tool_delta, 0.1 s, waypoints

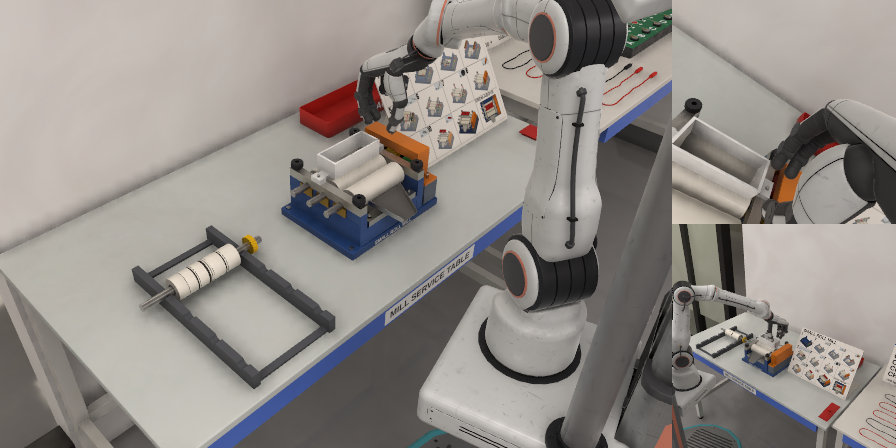R 98 750 1297, -1 100 1, -66 -1 75, 38, tips 21 36 177, 33 95 178, 9 95 178, -14 57 94, -30 56 85. Base. Camera 1762, 0 63 78, 100 0 0

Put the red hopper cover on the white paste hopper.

R402477518501499510495t500503500i500499500m500498500r500500501l501500500 B500500500
